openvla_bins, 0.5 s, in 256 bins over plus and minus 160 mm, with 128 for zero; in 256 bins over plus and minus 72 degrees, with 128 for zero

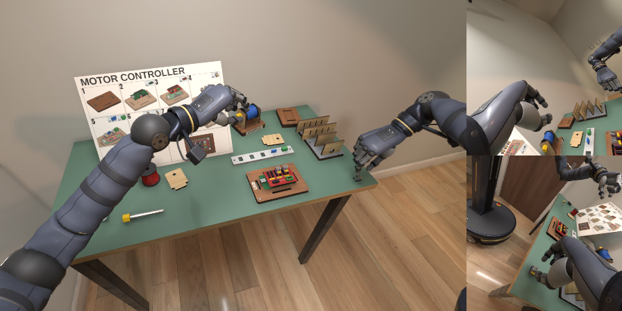R 389 38 664, -6 71 70, -96 14 -23, 12, tips 15 28 124, 15 66 125, 6 44 74, -10 40 66, -21 39 60. L 21 -102 542, 58 10 81, -49 83 25, 5, tips 15 -32 124, 15 -62 126, 6 -44 74, -10 -40 66, -21 -39 60. Base. Head -14 46. Camera 559, 0 -70 -71

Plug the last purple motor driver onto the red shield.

127 143 142 128 129 128 12 128 132 128 129 124 128 128 128 128 128 128 128 128 128 128 128 128 128 128 128 128 15 128 128 128 128 128 128 128 128 128 128 128 128 128 128 128 128 128 128 128 128
